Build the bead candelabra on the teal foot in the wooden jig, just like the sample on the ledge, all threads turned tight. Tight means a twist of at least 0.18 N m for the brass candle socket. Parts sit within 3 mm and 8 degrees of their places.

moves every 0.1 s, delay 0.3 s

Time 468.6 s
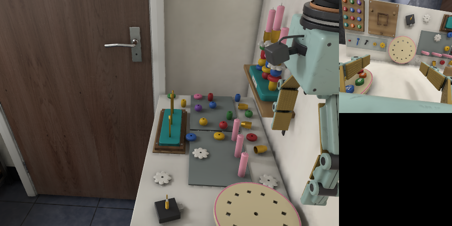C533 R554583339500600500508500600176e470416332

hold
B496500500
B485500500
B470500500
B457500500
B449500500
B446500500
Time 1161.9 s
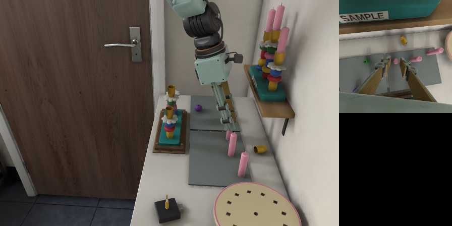C533 R550628436532594488467500406036e453464401

R500500500
hold
hold
hold
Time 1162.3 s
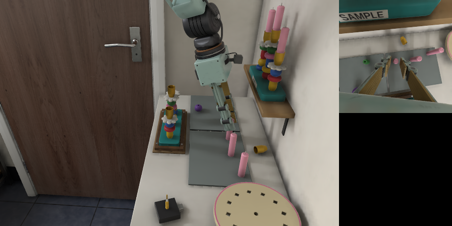C533 R549628436532594488467500406027e453464401

hold
R500500500500500500493
R500500500500500500504
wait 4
R500491500
R500484500
R499490500
R500504500
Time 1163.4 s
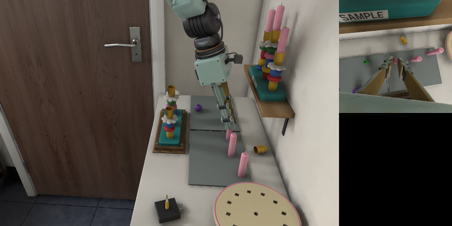C533 R549628436532594488467500406018e452463401

R501512500
R500510500
R500506500
hold
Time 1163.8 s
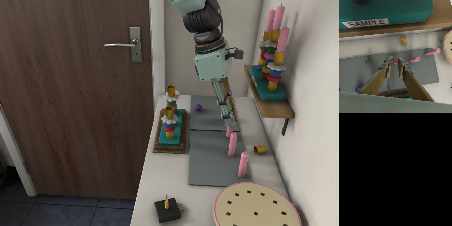C533 R549626436532594488467500406018e452463401

hold
hold
R500500500500500500511
hold
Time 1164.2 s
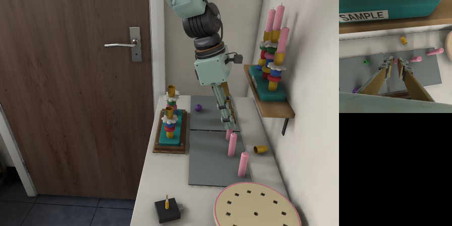C533 R549628436532594488467500406018e453464401

hold
hold
hold
hold
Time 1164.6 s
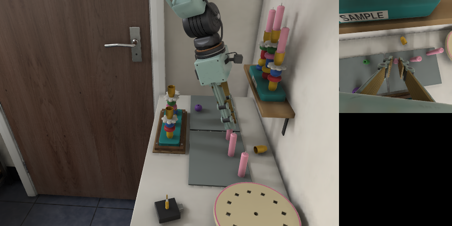C533 R549628436532594488467500406030e453464401

R500483500
R500468500500500500506
R499467499
R500481500
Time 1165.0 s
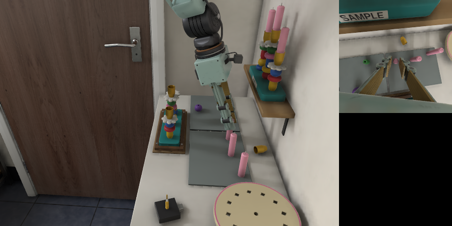C533 R550626436532594488467500406030e452462401

R500493500
hold
R501500500
hold
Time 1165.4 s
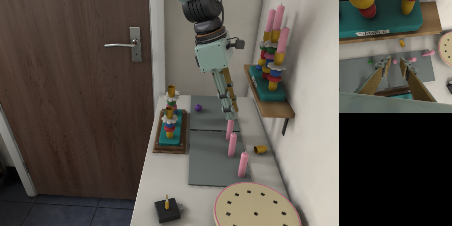C533 R549616436532594489467500406036e449456399

hold
hold
R500515500
R500530500
R501533500
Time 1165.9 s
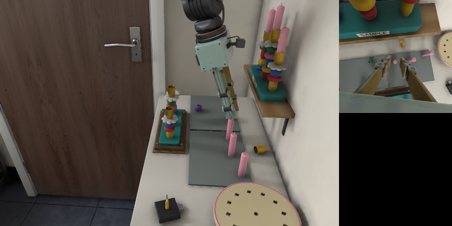C533 R549616436532594488467500406036e449457399

R500522500
R500509500
hold
hold
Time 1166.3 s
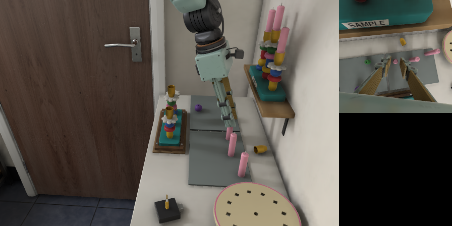C533 R550626436532594488467499406036e453463401

R500500500500500500478
hold
hold
hold
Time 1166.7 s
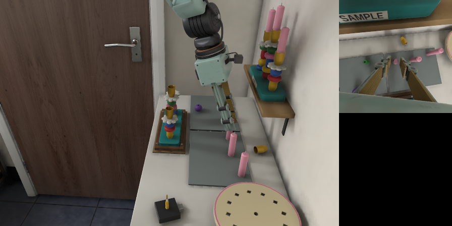C533 R550628436532594488467500406036e453464401

hold
hold
hold
R500500500500500500493
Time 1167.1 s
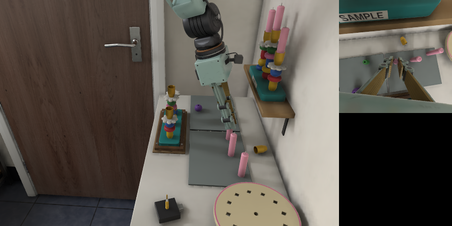C533 R550628436532594488467500406018e453464401

R500500500500500500504
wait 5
R500491500
R500484500
R499490500
R500504500
R501511500500500500500
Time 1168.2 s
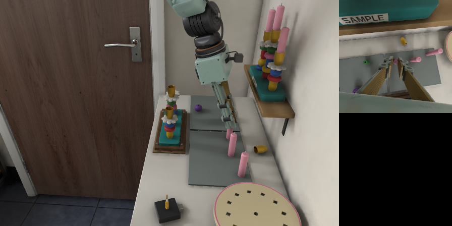C533 R550624436532594488467500406018e452462401

R500510500
hold
R500503500
hold
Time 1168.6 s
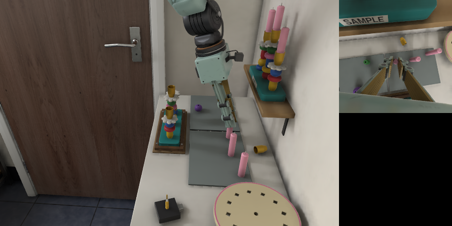C533 R550627436532594488467500406018e453464401

hold
R500500500500500500511
hold
hold
hold
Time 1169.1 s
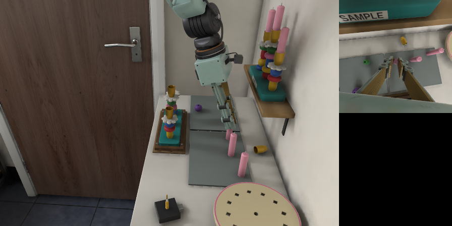C533 R550628436532594489467500406018e453464401

hold
hold
R500483500
R499468500500500500506
R498466500
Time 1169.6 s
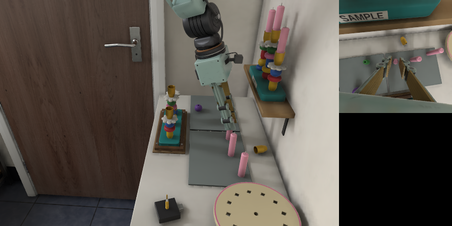C533 R550628436532594489467500406030e453464401

R500480500
R500493500
hold
hold
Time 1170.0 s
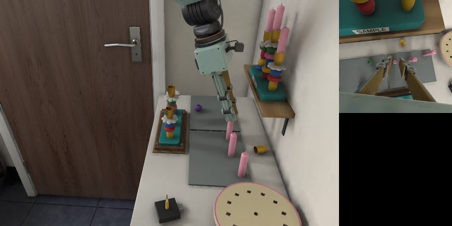C533 R549616436532594489467500406036e449457399

hold
hold
hold
R501515500
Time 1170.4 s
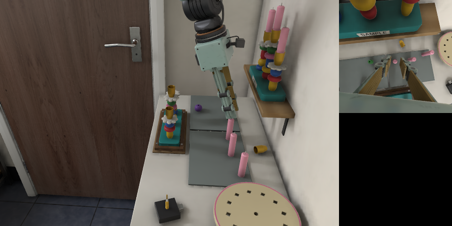C533 R549616436532594489467500406036e449456399

R501530500
R501533500
R500522500
R500510500
hold
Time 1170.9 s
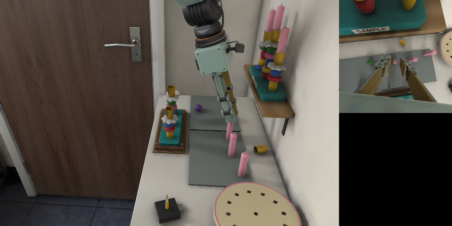C533 R550624436532594488467499406036e452462401

hold
R500499500500500500478
hold
hold
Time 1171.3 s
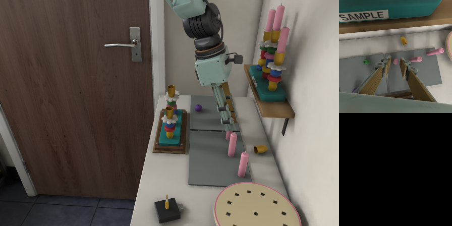C533 R550628436532594489467500406036e453464401

hold
hold
hold
hold
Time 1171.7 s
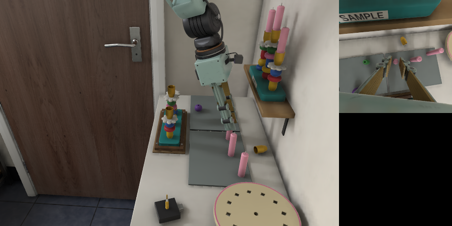C533 R550628436532594488467500406019e453464401

R500500500500500500493
R500500500500500500504
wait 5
R500491500
R500484500
R499490500
R500504500
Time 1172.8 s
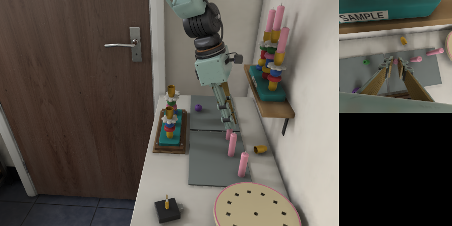C533 R550627436532594488467500406018e452463401

R501512499
R500510500
R500506500
hold
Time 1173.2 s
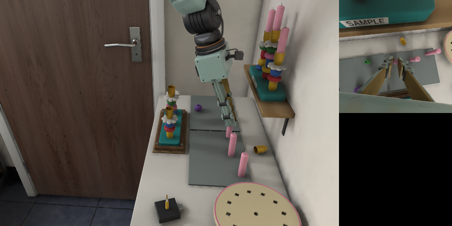C533 R550626436532594488467499406018e452463401

hold
hold
R500501500500500500511
hold
